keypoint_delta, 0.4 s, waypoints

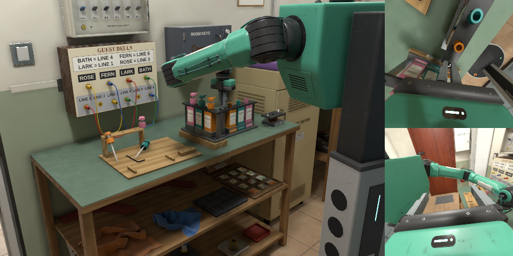R 433 76 1443, -80 7 -60, -60 -4 80, 110. L 140 425 1594, 1 100 0, 83 0 -56, 8. Base. Camera 594, -1 32 95, 100 2 0

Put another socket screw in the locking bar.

R500500500500500500500500500 L500508500493500504505500496 B500500500
